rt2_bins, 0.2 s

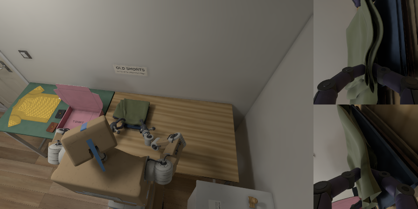R 502 -7 880, 79 50 -34, -38 -3 -93, 3, tips 0 -13 144, 0 7 144. L 489 131 884, 81 -49 -32, -38 -2 -92, 2, tips 0 13 144, 0 -6 143. Base. Camera -215 -335 2144, 58 14 -80, 18 -98 -5

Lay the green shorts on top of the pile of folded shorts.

0 128 128 128 128 128 128 215 128 117 132 128 144 134 128 128 128 128 128 128 213 128 139 132 128 112 133 128 128 128
